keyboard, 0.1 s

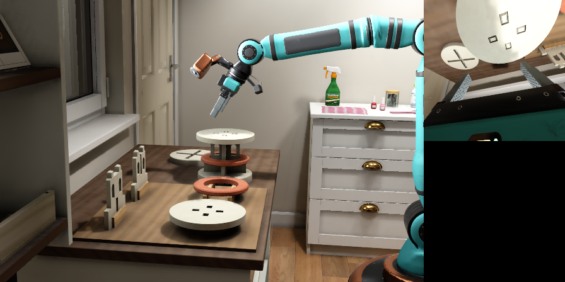R 22 292 1880, -48 87 9, -19 0 -98, 110. Camera 515, 0 21 98, 100 -1 0

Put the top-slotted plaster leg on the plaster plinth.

> a15 f4 s19 j1
